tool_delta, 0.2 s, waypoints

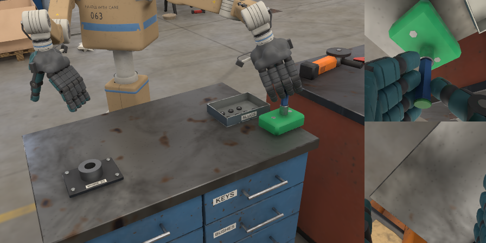R -474 488 1094, 0 100 0, 95 0 -30, 156, tips 0 -96 181, 43 93 184, 14 93 184, -14 93 184, -43 93 184. L 322 486 1068, 40 91 -10, 12 6 99, 11, tips 0 20 179, 43 -17 183, 14 -17 183, -14 -17 183, -43 -17 183. Camera 1514, -3 49 87, 100 6 0

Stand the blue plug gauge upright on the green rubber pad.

R500500500 L502500503500500500489t500488496i500505498m500508497r500508497l500505498
